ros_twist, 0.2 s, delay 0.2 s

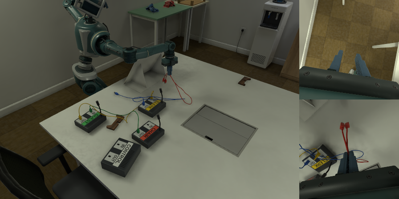R 417 -536 186, 0 -9 -100, 100 2 0, 3. L 328 533 433, 39 14 -91, 34 -94 0, 35. Base. Camera -370 -1697 983, 38 71 -60, 88 -47 0

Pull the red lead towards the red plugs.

right_twist: {linear: {x: 0.005, y: 0.041, z: -0.105}, angular: {x: 0.17, y: 0.00, z: -0.16}}
right_gripper: {position: 0.000}
left_twist: {linear: {x: 0.000, y: 0.000, z: 0.000}, angular: {x: 0.00, y: 0.00, z: 0.00}}
left_gripper: {position: 0.035}
cmd_vel: {linear: {x: 0.000, y: 0.000}, angular: {z: 0.00}}
